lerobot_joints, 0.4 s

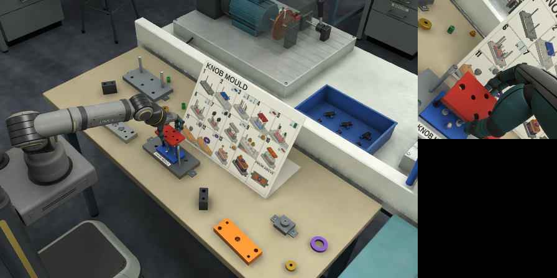R joints -58 -44 -85 113 -34 40 -18, 396 -246 115, 1 -1 -100, 100 -1 1, 50, tips 12 7 104, 17 70 105, 3 70 105. Torso joints 487. Base. Camera -243 -1083 1151, 49 50 -71, 72 -70 0
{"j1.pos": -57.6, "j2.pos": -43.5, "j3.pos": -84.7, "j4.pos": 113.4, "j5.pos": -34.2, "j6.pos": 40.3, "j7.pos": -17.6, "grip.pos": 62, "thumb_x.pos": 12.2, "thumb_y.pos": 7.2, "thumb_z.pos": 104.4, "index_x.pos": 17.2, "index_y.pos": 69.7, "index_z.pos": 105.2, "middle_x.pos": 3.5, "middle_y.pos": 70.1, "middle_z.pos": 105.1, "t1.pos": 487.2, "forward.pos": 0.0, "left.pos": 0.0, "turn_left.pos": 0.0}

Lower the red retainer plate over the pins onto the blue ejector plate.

{"j1.pos": -56.9, "j2.pos": -44.0, "j3.pos": -85.0, "j4.pos": 114.5, "j5.pos": -34.4, "j6.pos": 39.8, "j7.pos": -18.2, "grip.pos": 44, "thumb_x.pos": 13.7, "thumb_y.pos": 36.1, "thumb_z.pos": 98.6, "index_x.pos": 16.8, "index_y.pos": 51.0, "index_z.pos": 102.3, "middle_x.pos": 3.7, "middle_y.pos": 59.6, "middle_z.pos": 103.1, "t1.pos": 487.3, "forward.pos": 0.0, "left.pos": 0.1, "turn_left.pos": 0.0}
